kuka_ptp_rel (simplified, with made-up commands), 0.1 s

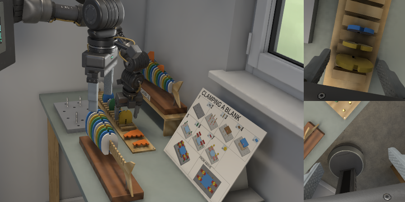R joints 129 21 -128 85 -72 38 147, 581 -251 442, 0 0 -100, 0 -100 0, 110. L joints 81 47 -122 77 -66 -4 67, 468 510 59, -15 23 -96, 83 55 0, 78. Torso joints 834. Base. Camera 870 -1209 835, -16 92 -37, 98 19 7

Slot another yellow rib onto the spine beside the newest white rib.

R: PTP_REL {A1 0.01, A2 -0.05, A3 0.02, A4 0.00, A5 -0.01, A6 0.01, A7 0.04}
L: PTP_REL {A1 -0.38, A2 -0.27, A3 -0.02, A4 -0.67, A5 0.34, A6 0.14, A7 -0.28}
